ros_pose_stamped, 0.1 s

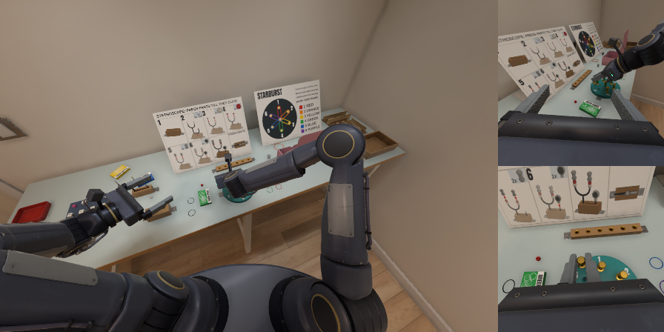R 524 100 77, 70 28 -66, 37 -93 0, 14. L 367 300 204, 77 -59 -24, -63 -77 -12, 110. Base. Camera 50 1 673, 66 0 -75, -1 -100 0
right_pose: {position: {x: 0.5237, y: 0.0996, z: 0.0770}, orientation: {x: -0.894, y: -0.171, z: -0.407, w: 0.079}}
right_gripper: {position: 0.0140}
left_pose: {position: {x: 0.3671, y: 0.3004, z: 0.2038}, orientation: {x: 0.727, y: -0.299, z: 0.597, w: 0.161}}
left_gripper: {position: 0.1100}
base: {forward: 0.0000, left: 0.0000, turn_left: 0.000}

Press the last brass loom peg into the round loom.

right_pose: {position: {x: 0.5054, y: 0.0905, z: 0.0672}, orientation: {x: -0.894, y: -0.171, z: -0.406, w: 0.079}}
right_gripper: {position: 0.0000}
left_pose: {position: {x: 0.3673, y: 0.3004, z: 0.2036}, orientation: {x: 0.727, y: -0.299, z: 0.597, w: 0.160}}
base: {forward: -0.0003, left: 0.0000, turn_left: 0.000}
